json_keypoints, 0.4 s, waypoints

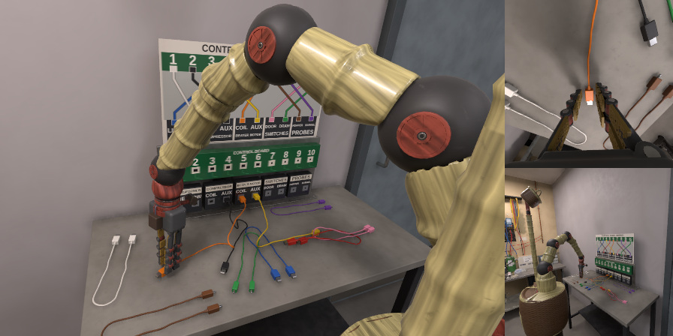R 545 381 37, -3 4 -100, -80 -61 0, 29. Base. Camera -116 371 612, 87 -28 -40, -27 -96 8
{"arm": {"points": [548.3, 376.2, 156.6, 564.4, 396.2, 36.8, 525.3, 366.5, 36.7]}, "base": [0.0, 0.0, 0.000]}

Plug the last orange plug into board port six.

{"arm": {"points": [547.8, 376.0, 144.8, 564.0, 396.1, 25.0, 525.0, 366.4, 24.8]}, "base": [0.1, 0.0, 0.000]}
